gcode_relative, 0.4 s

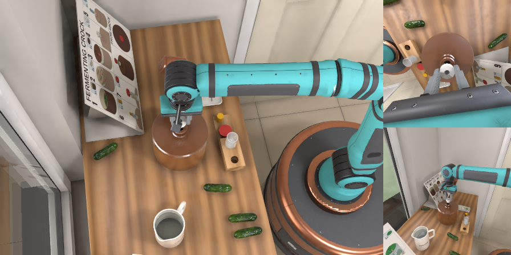R 699 1 1009, 0 0 -100, 100 9 0, 33. Camera 711 583 2224, -3 -42 -91, -100 0 4

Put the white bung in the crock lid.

G91 G1 X0.0 Y0.4 Z-1.0 A0.0 B0.0 C0.0 S19.8
